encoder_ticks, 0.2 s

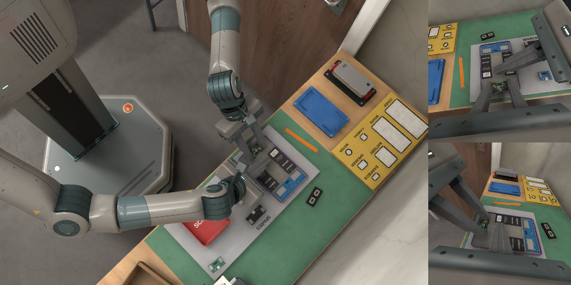R joints 42 -7 -57 61 -113 53 -51, 583 301 26, 0 78 -63, 100 1 1, 0. L joints 11 45 -33 123 -159 79 47, 538 306 27, 53 1 -85, 1 -100 0, 42. Torso joints 833. Base. Camera 693 -11 1179, -21 21 -96, 70 72 0
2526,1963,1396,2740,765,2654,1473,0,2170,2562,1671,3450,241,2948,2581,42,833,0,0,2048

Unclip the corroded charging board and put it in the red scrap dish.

2525,1955,1384,2709,752,2658,1474,0,2178,2567,1677,3464,254,2964,2583,32,832,0,0,2048
